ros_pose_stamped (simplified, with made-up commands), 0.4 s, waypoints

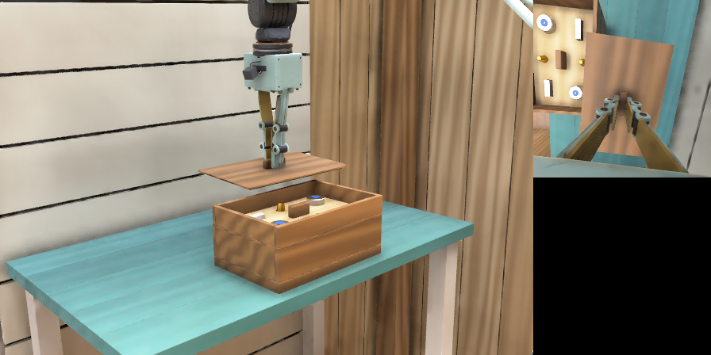R 435 -806 183, 1 -3 -100, 62 -78 2, 15. Base. Camera 442 604 484, 1 -97 -24, -100 0 -2
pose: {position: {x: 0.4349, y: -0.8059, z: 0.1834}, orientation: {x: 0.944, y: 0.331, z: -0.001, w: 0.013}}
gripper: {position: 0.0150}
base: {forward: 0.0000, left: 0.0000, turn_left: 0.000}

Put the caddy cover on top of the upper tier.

pose: {position: {x: 0.3962, y: -0.6533, z: 0.2003}, orientation: {x: 0.938, y: 0.346, z: 0.000, w: 0.002}}
gripper: {position: 0.0000}
base: {forward: 0.0001, left: 0.0000, turn_left: 0.000}
